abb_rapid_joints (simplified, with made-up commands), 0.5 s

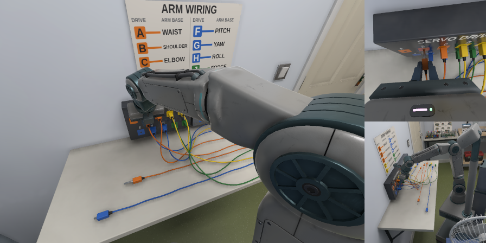R joints -21 4 26 98 -15 51 28, 449 344 132, 44 22 -87, 43 -90 0, 15. Torso joints 356. Base. Head 6 36. Camera 11 160 463, 81 9 -58, 11 -99 0
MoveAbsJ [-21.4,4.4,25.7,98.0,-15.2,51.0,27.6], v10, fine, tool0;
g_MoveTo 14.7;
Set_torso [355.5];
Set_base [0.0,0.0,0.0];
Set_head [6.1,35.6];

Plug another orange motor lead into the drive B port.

MoveAbsJ [-22.2,10.3,25.3,91.5,-17.7,52.2,27.8], v60, fine, tool0;
g_MoveTo 0.0;
Set_base [-0.3,0.0,0.0];
